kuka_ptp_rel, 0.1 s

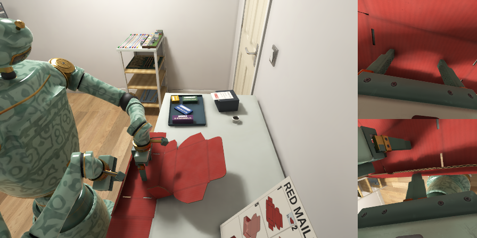R joints 43 38 -49 133 87 -103 104, 389 -75 899, 21 46 -86, 4 -88 -46, 0. L joints 66 11 -67 92 104 -131 119, 465 21 855, 0 0 -100, 3 -100 0, 98. Torso joints 292. Base. Camera 678 -559 1552, -10 80 -60, 99 10 -3

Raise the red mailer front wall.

R: PTP_REL {A1 1.27, A2 1.84, A3 -1.93, A4 1.67, A5 1.82, A6 -2.98, A7 2.73}
R: GRIP(0.9)
L: GRIP(98.6)
